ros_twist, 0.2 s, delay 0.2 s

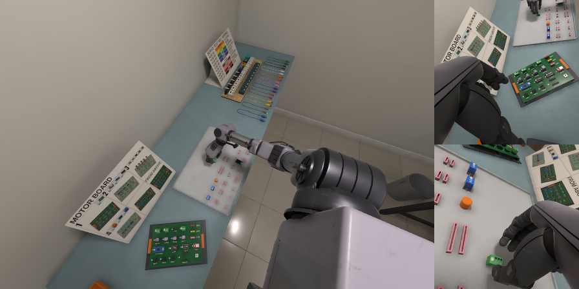R 381 -418 50, 1 -1 -100, 40 92 0, 29, tips 15 24 124, 22 68 125, 5 68 125, -11 40 66, -27 38 59. L 346 280 370, -23 8 -97, -55 81 20, 96, tips 15 12 123, 26 -105 124, 5 -106 125, -16 -106 122, -40 -102 103. Base. Head -64 60. Camera 189 -60 936, 22 -45 -87, -90 -44 0

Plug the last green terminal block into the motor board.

right_twist: {linear: {x: -0.003, y: 0.002, z: -0.011}, angular: {x: -0.01, y: 0.00, z: 0.25}}
right_gripper: {position: 0.025}
right_thumb: {thumb_x: 0.000, thumb_y: 0.005, thumb_z: 0.000}
right_index: {index_x: 0.000, index_y: 0.000, index_z: 0.000}
right_middle: {middle_x: 0.000, middle_y: 0.000, middle_z: 0.000}
right_ring: {ring_x: 0.000, ring_y: -0.005, ring_z: 0.000}
right_little: {little_x: 0.001, little_y: 0.000, little_z: 0.009}
left_twist: {linear: {x: 0.000, y: 0.000, z: 0.000}, angular: {x: 0.00, y: 0.00, z: 0.00}}
left_gripper: {position: 0.096}
left_thumb: {thumb_x: 0.000, thumb_y: 0.000, thumb_z: 0.000}
left_index: {index_x: 0.000, index_y: 0.000, index_z: 0.000}
left_middle: {middle_x: 0.000, middle_y: 0.000, middle_z: 0.000}
left_ring: {ring_x: 0.000, ring_y: 0.000, ring_z: 0.000}
left_little: {little_x: 0.000, little_y: 0.000, little_z: 0.000}
cmd_vel: {linear: {x: 0.000, y: 0.000}, angular: {z: 0.00}}
head: {pan: 0.00, tilt: 0.00}
